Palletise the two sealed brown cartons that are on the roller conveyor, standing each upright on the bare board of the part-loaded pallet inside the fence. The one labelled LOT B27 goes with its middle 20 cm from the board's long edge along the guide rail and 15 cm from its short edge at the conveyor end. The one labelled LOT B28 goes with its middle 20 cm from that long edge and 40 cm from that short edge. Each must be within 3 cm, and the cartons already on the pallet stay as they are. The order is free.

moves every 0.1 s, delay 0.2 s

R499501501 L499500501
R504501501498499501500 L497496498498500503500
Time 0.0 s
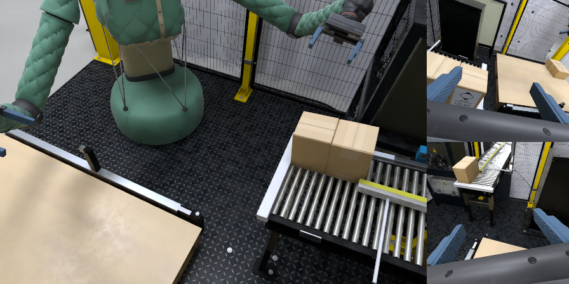C551 R385643369593532483490478403110e319718462 L586637446447528420415492553110e599697590

R511502502495498502492 L493490494495500507492
R522505504491497503500 L488480488490500515500
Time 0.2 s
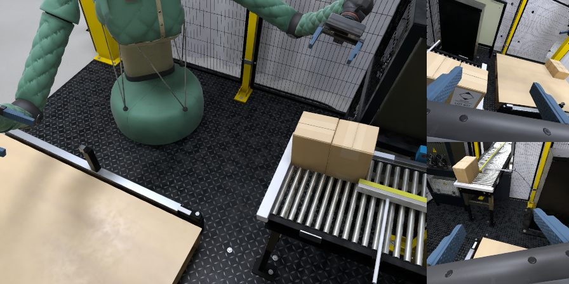C551 R386643369593533483491477403110e319718462 L586636446447527420416491553110e598698589

R532507505486496504476 L484470484486500523484
R540508507482494506500 L482464481483501530500
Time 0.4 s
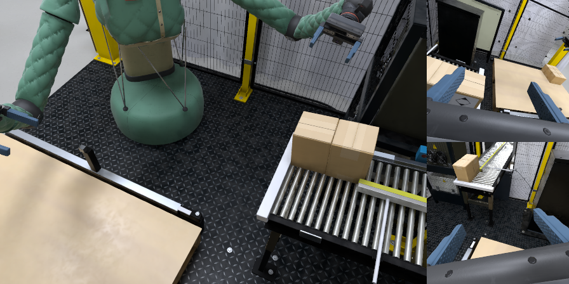C551 R390643370593534483493471405102e320718462 L584632443445516418417487554102e595702585

R545509508480493507479 L483459480482502534479
R548510508479492508500e521503493 L485458481483503537500e444544437
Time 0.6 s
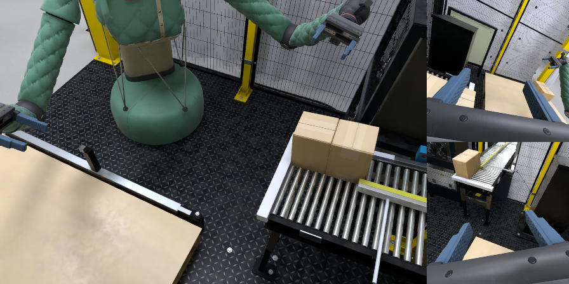C551 R398645371592535483498459409086e323719462 L580625439443495418421477556086e588711576

R547509508480492507477 L490461484485505538477e441538437
R549508508479491507500 L493463485485507540500
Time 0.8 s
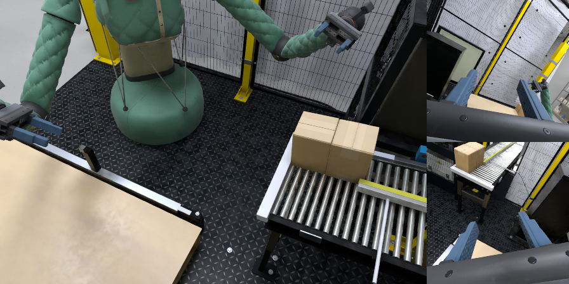C551 R408647373591538482506446416065e326720461 L578616435446472421429465561065e578719564

R548509508479491507478 L496467487487509539478
R548509508479491508500 L499471488489510539500
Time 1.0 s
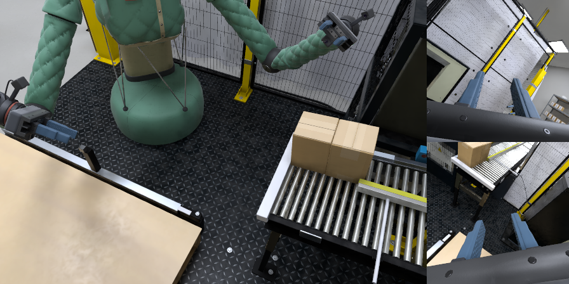C551 R419649374590539482514434426042e331721460 L576609432453449428444454569043e566727552

R549509508480491508486 L503476490490511539486
R548508508480491508500 L506482491492512538500
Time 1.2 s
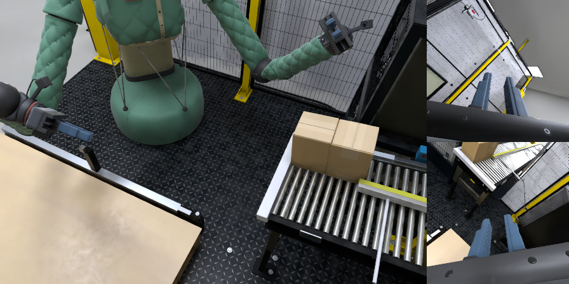C551 R429651376589542482522425438022e334720458 L576602429464432436463447576022e554731541

R548509509480491507494 L508488491494513538494
R548509509480491507500 L510494491496514538500
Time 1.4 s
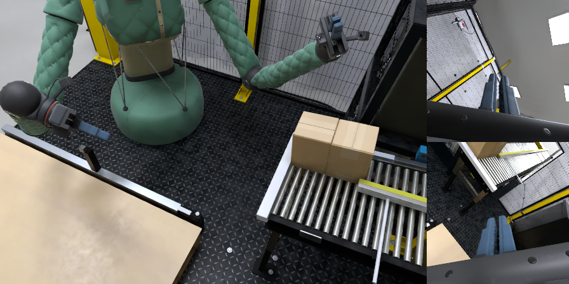C551 R439653377588544482531418451006e337719456 L577598427479421443485445582006e543733532

R547508508481490507500 L510499491497514538500
R549509508481490508500 L511505492498514538500
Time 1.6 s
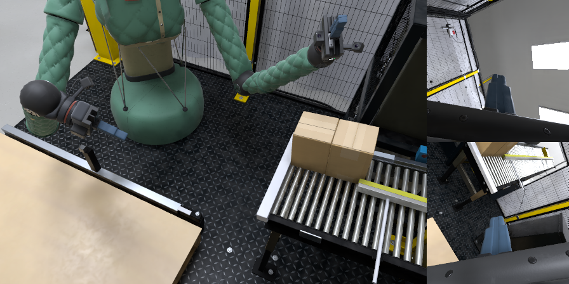C551 R449655379587546481538414465000e341719454 L579597425496416447508446584000e535735527

R548509508481490508500e525493487 L511511493500514537500
R548509508480490508500 L511518493502514537500
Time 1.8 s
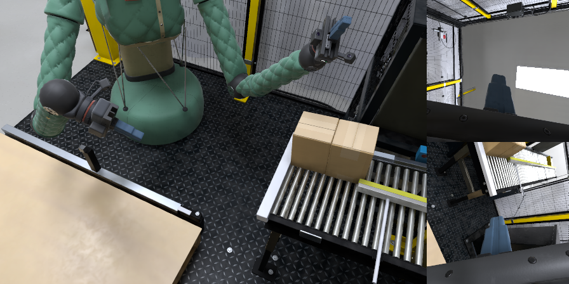C551 R459656381586548481545413481000e345718452 L581597423513416448531453583000e529736525

R548508508481489508500 L511522494504514536500
R549509508481489508500 L509528494506514536500
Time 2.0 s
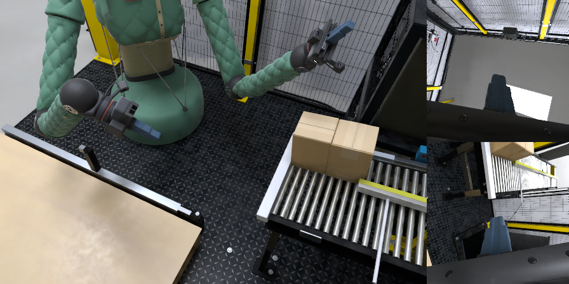C551 R469658382584550480550414497000e350716450 L584600421529422445550464578000e530737527

R548508508481489508500 L507531495507512535500
R547509508482488508500 L503537497509511535500e514500513
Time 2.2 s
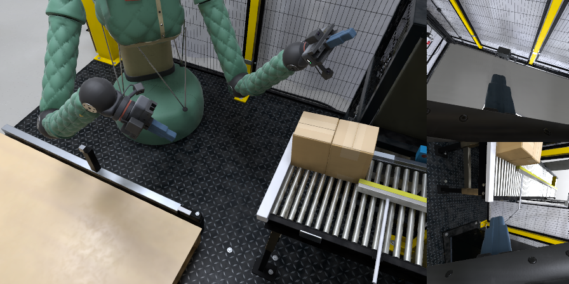C551 R480660384583552480555417513000e354714447 L586606420542434438566477571000e535737532

R548509508482488508500 L500541498511511536500
R549509508482488508500 L499544501513510535500
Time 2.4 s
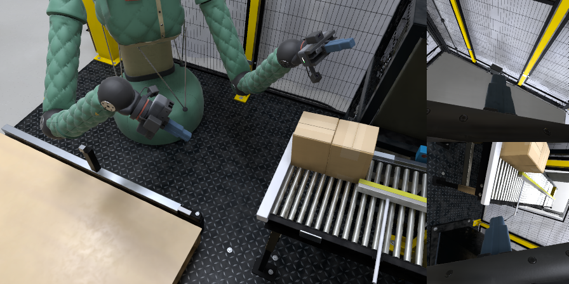C551 R490662386582554480558423528000e359711444 L587613418552449431576491564000e537738535

R548509508481488508500 L495546502515509534500
R547508508482488508500 L492548506517507533500
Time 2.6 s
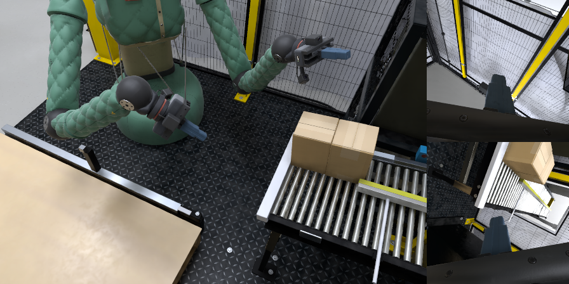C551 R500664387580556480559432543000e365709441 L587623419557470424581506558000e538738536

R546508508482487508500 L490550509520505532500
R548509508482487508500 L487552513522504532500
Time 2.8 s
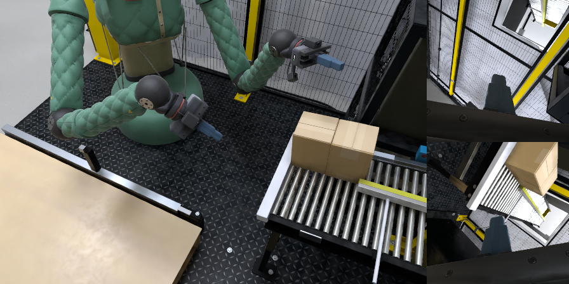C551 R510666389579558479558442557000e371705439 L585633419557492418581519555000e536739536

R547509507483487508500 L485552516523502530500e488497484
R548508508483487508500 L483551520525501528500e490495483
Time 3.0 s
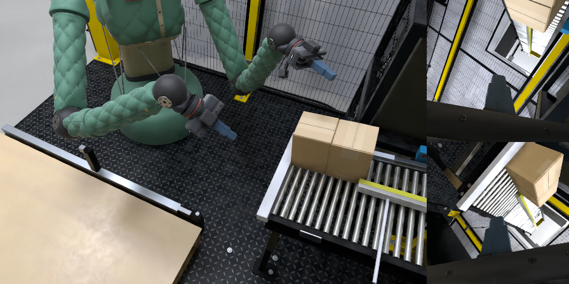C551 R520668391577560479555454570000e377702437 L583644422554517417577529556000e533739534

R548508508483486508500 L482551524527500527500e491494481
R545508508484487507500 L482546526527499524500e493493482
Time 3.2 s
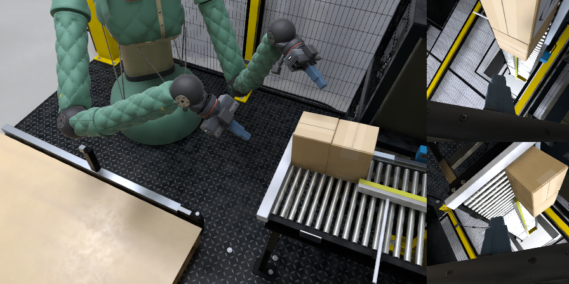C551 R531669392576562479550466579000e384698435 L579654426547541422571535561000e531739531

R539507507486489506500 L484540525525498520500e496493485
R528505505490492505500 L488526519519498514500e519491499
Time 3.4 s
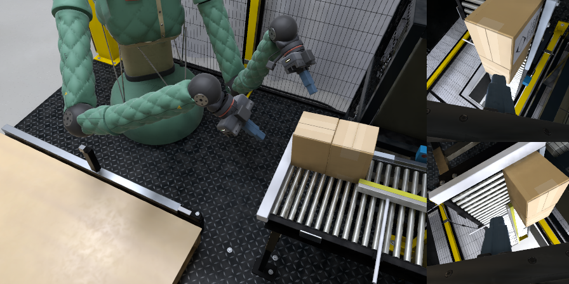C551 R541671394574563479543478587000e391693433 L576664431538562431565535567000e529738528

R516503504494495503500 L493513511511499508500e552487519
R508501501496497502500 L497507507507499504500e575481535
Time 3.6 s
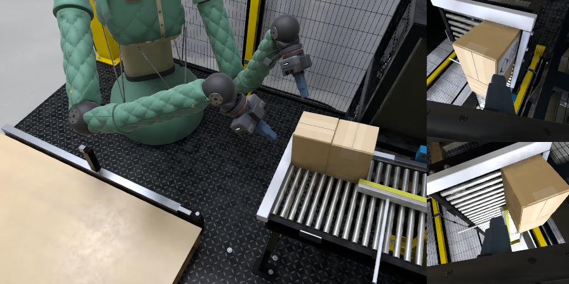C551 R547673395573565479538487592000e396690433 L573671435531575441560532573000e530737528

R505501502498498501500 L498508507505499502500e565481534
L499505505503500501500e536487519
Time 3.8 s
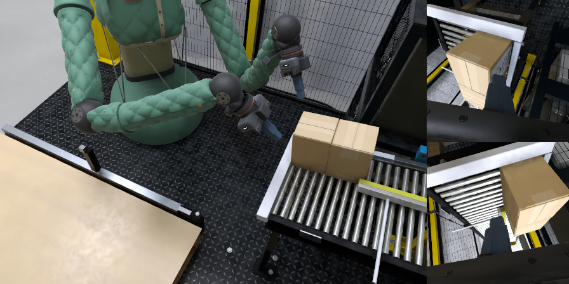C551 R549673395573565478536490593000e397689432 L572672436529579445559531575000e545734535

L499502501e511495504
Le502498498
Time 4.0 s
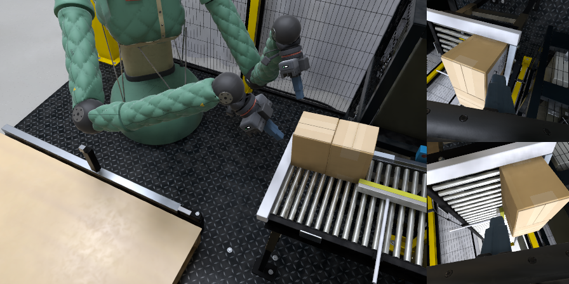C551 R550673396573565479536491593000e398689432 L572674438528580448558529576000e554731540

R499500500 L500500500
R502501500 L503501498
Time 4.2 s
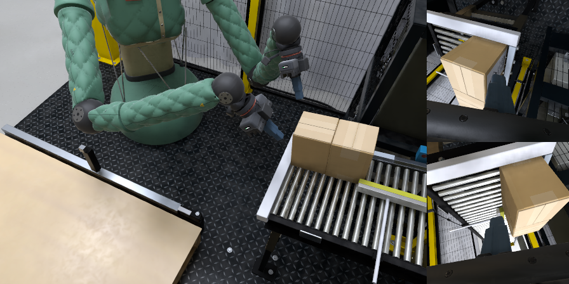C551 R550673395573565479535491593000e398689432 L572674438528581448558529576000e554731540

R508505498 L508504495
R518510496 L516509491
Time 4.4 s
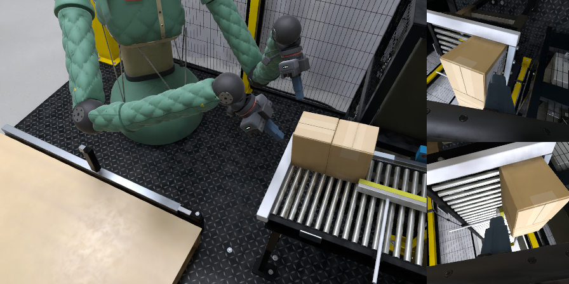C551 R551673395573565479535491593000e398689432 L572674437528580448558529576000e554731540

R528514493 L524514487
R533517493 L528517484
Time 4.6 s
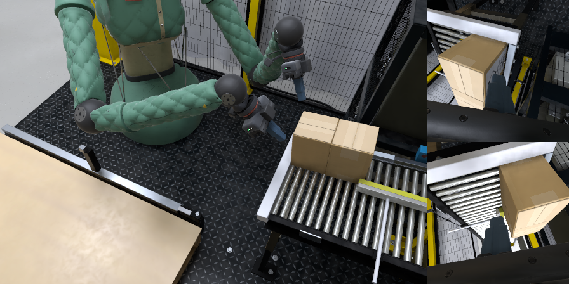C551 R554675395573565479535491593000e401689433 L576675436528580448558529576000e555731541

R535519493 L528520480500500500500
R531517496 L522518477
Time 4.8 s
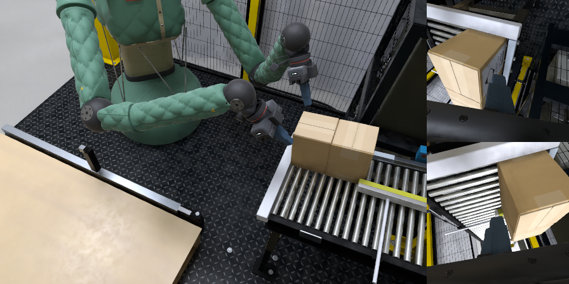C551 R561679393573566479535491593000e407688434 L582679432528581448558529576000e556730542

R523512503 L511512479
R515506509 L502505482
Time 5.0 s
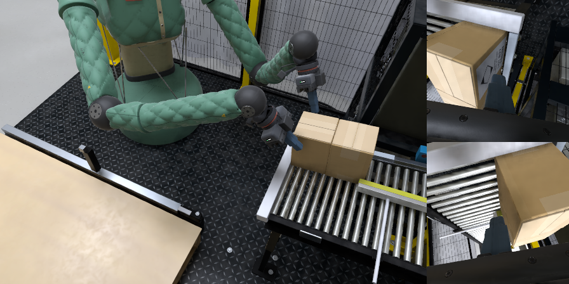C551 R568683392573566479535491593000e414687436 L587683427527581448558529576000e556730541

R509502511 L496501487
R504500508 L495500492
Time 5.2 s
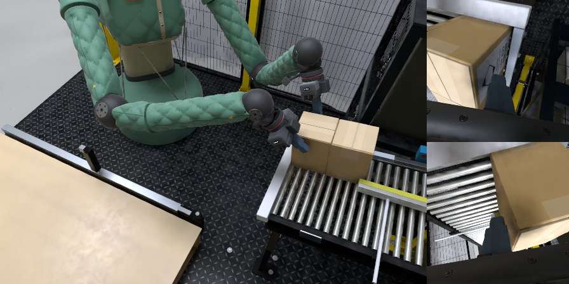C551 R572685394573565479535491593000e416688438 L588685423527581448558529576000e556729539

R504499509 L494500493
R504497511 L494497493
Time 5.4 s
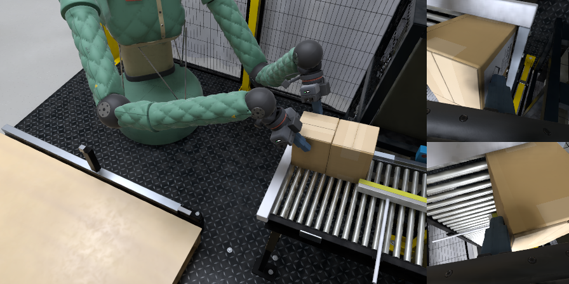C551 R572685394572565478536491593000e417688438 L587685422528581448558529576000e556729538

R504491511500499499500 L494492494
R502482511 L492483496
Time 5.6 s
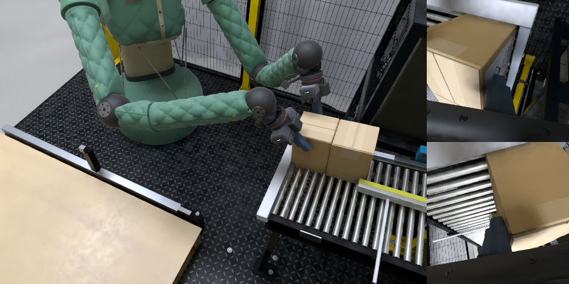C551 R573684394572565478537491593000e417688438 L587685422529581449558528577000e556728538

R501471511 L489471497
R500468511 L489467498
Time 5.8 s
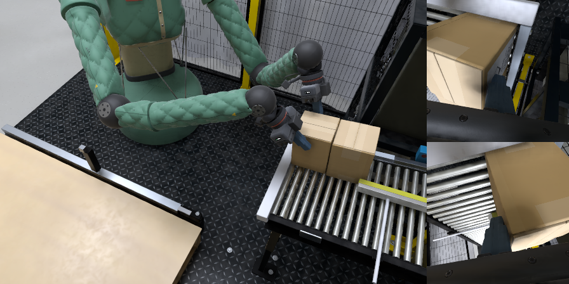C551 R572682395572565477537492593000e417687437 L587682422529581450557527577000e557727536

R501471511 L490469497
R502479511e506489497 L491478496
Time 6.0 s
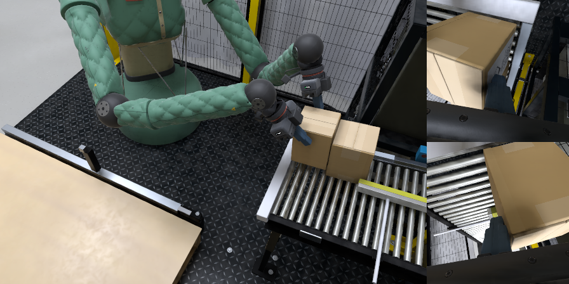C551 R571675395572566477537492593000e417684436 L586676422529581450557527577000e558724533

R504489510
L493496495
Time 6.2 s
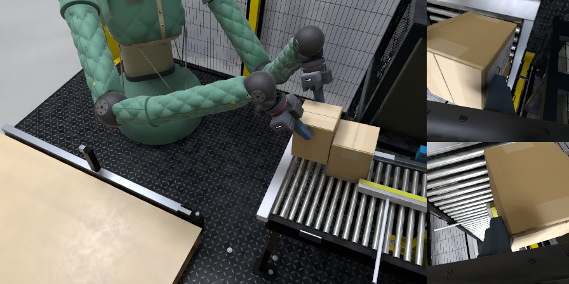C551 R570671395572566477537492593000e417682435 L586671422529582450557527577000e559722530

R505499509
hold
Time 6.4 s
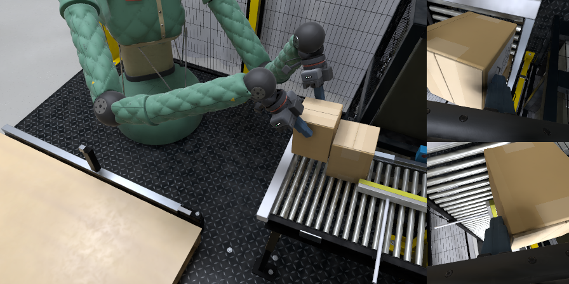C551 R570670395572566477537492593000e417681434 L585670422529582450557527577000e559722530

hold
hold
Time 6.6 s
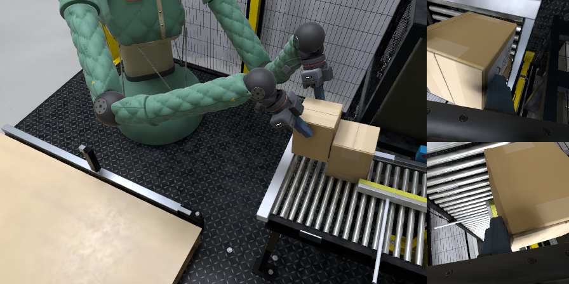C551 R570670395572566477537492593000e417681434 L585670422529582450557527577000e559722530

hold
R504499509 L492499495
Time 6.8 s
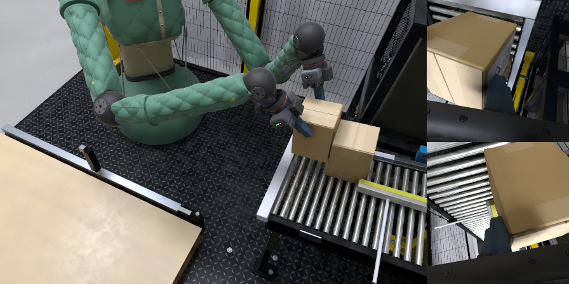C551 R570670395572566477537492593000e417681434 L585670422529582450557527577000e559722530

R495499506 L484499492
R484499502 L473499489
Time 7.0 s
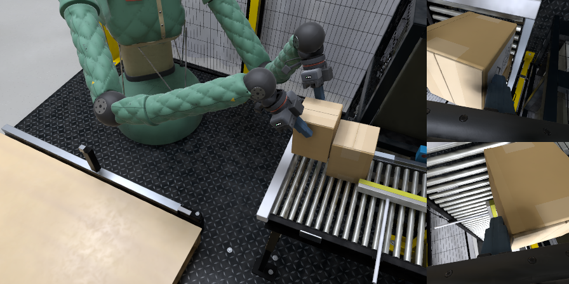C551 R570670395572566477537492593000e417681434 L585670422529582450557527577000e559722530

R470499497 L459498483
R460499494 L448498480
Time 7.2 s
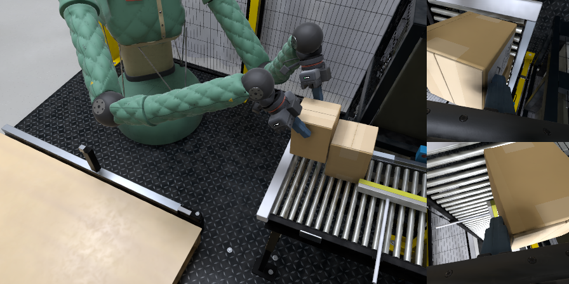C551 R566670394572566477537492593000e413682433 L581670421529581450557527577000e557722529

R453500491 L441498478
R450500490501498499500 L438499477e472501477
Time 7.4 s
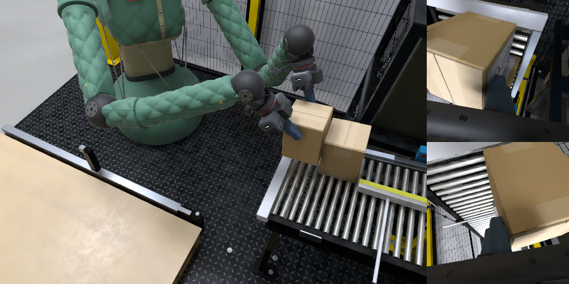C551 R557670391572565477537492593000e406684432 L573670418529581450557527577000e553723525

R451500491 L439498477498501502500e472500476
R450500490501498500500 L438499477
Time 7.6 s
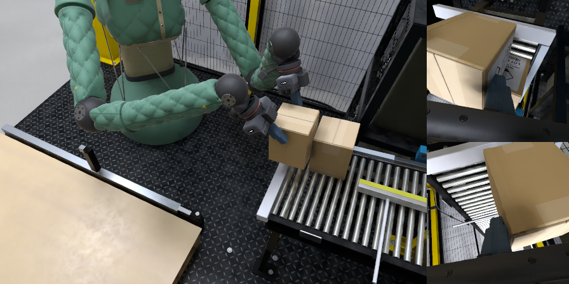C551 R546670387572566477537492593000e396686430 L562670414529582450557527578000e548723521

R450502490502498500500 L438501477499502502500
R452503490502497500500 L439502477499502502500
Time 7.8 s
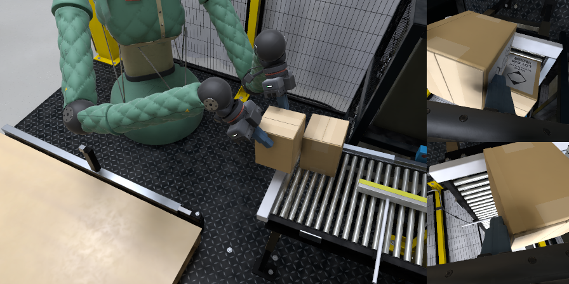C551 R535670383572566478537492593000e387687429 L550670410529582451556527578000e543723516

R451508489502497500500 L438505477499501502500
R452510490502497500500e460505502 L439508478499501503500e465501481
